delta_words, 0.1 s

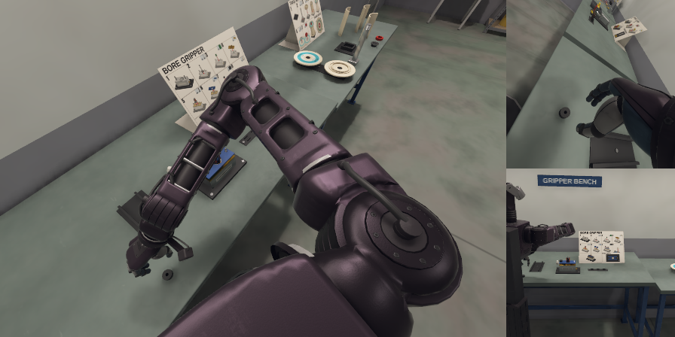R -233 514 74, 1 100 1, -84 2 -54, 41, tips 12 12 104, 20 67 105, 5 66 105, -8 33 55, -18 33 50. Base. Camera 617, 0 83 56, 100 0 0

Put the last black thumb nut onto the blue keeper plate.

R left 6 down 38 near 18 tipnear 1 ccw 10t500500500i500500500r500500499l500500499 B500500500
